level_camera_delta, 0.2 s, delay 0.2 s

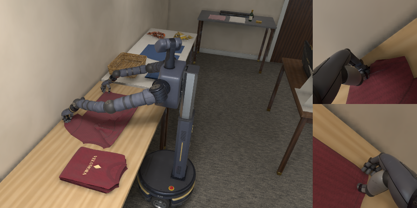R -416 1236 2002, 0 100 0, -96 0 27, 34, tips 15 23 125, 21 71 126, 4 72 126, -12 72 121, -28 73 109. L -634 1238 1569, -4 100 1, 96 4 -28, 0, tips 13 -42 124, 21 -52 126, 5 -50 125, -13 -47 121, -28 -49 109. Base. Camera 1254, 2 56 83, 100 -4 0

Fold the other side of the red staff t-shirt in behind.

R499508500500500500501t500500500i500500500m500500500r500500500l500500500 L500506499500500499500t507465481i497523489m500509495l500500500 B500500500
